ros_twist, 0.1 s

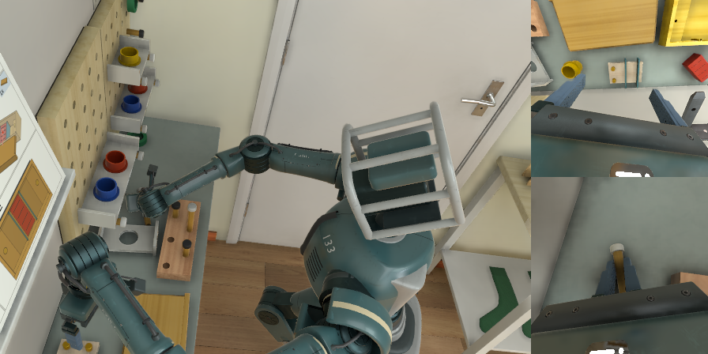R 639 -139 21, 41 -56 -72, -81 -58 0, 15. L 511 328 243, 0 0 -100, 0 100 0, 110. Base. Camera 228 693 1133, 6 -69 -72, -94 -28 18

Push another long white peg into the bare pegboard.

right_twist: {linear: {x: -0.004, y: -0.005, z: 0.070}, angular: {x: 0.00, y: 0.00, z: 0.00}}
right_gripper: {position: 0.000}
left_twist: {linear: {x: 0.000, y: 0.000, z: 0.000}, angular: {x: 0.00, y: 0.00, z: 0.00}}
left_gripper: {position: 0.110}
cmd_vel: {linear: {x: 0.000, y: 0.000}, angular: {z: 0.00}}
